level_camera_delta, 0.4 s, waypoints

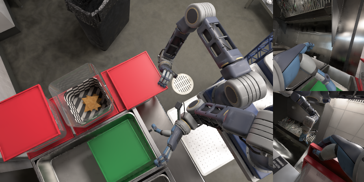R 122 1067 298, -40 -9 -91, 28 -96 -3, 0, tips 15 36 101, 17 49 104, 4 46 103, -9 42 100. L 53 872 26, -96 26 -14, -2 41 91, 81, tips 13 31 89, 18 -110 89, 3 -110 91, -11 -112 88. Camera 1234, 0 97 25, 100 0 0

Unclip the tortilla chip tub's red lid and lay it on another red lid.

R500510500500500500500t495520490i500479490m500495498r500497499 L500500500500500500500t500500500i500500500m500500500r500499500
